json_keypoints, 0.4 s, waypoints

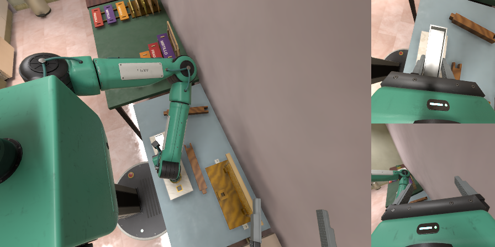R 508 -234 591, 47 88 -7, 88 -48 1, 110. L 279 106 144, -4 61 -79, 100 6 0, 40. Camera 339 -165 984, 9 41 -91, 95 -32 -5
{"right": {"points": [450.8, -339.4, 599.5, 450.7, -203.2, 590.4, 565.0, -265.0, 591.6]}, "left": {"points": [284.0, 32.6, 239.1, 309.7, 107.7, 144.1, 249.3, 104.3, 144.4]}}

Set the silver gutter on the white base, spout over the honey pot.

{"right": {"points": [450.7, -339.5, 599.5, 450.6, -203.4, 590.3, 564.9, -265.2, 591.7]}, "left": {"points": [283.3, 37.8, 226.1, 304.2, 110.8, 129.8, 253.8, 108.0, 130.0]}}
